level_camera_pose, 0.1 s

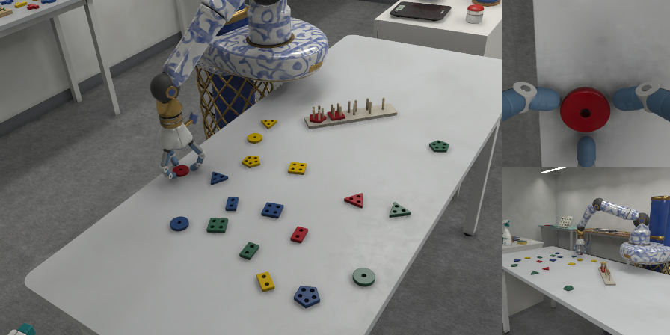R -256 824 1191, 0 100 0, 51 0 -86, 52, tips 0 -34 136, 30 17 136, -29 17 135. Base. Camera 833, -4 57 82, 100 7 0
R436706548500600500551500414052t500500500i500500500m500500500 B500500500

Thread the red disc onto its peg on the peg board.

R436708548500600500551500414048t500502498i498499499m502499499
